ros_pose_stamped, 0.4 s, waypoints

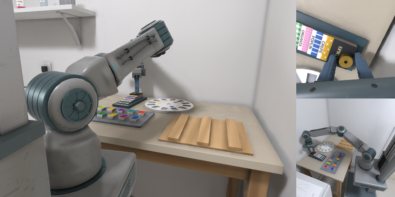R 705 3 53, 0 -1 -100, 97 25 0, 36. Base. Camera -296 -246 255, 96 18 -23, 19 -98 1
pose: {position: {x: 0.7046, y: 0.0027, z: 0.0527}, orientation: {x: 0.613, y: 0.790, z: -0.003, w: 0.002}}
gripper: {position: 0.0364}
base: {forward: 0.0000, left: 0.0000, turn_left: 0.000}

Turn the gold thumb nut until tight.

pose: {position: {x: 0.7047, y: 0.0027, z: 0.0517}, orientation: {x: 0.613, y: 0.790, z: -0.003, w: 0.002}}
gripper: {position: 0.0124}
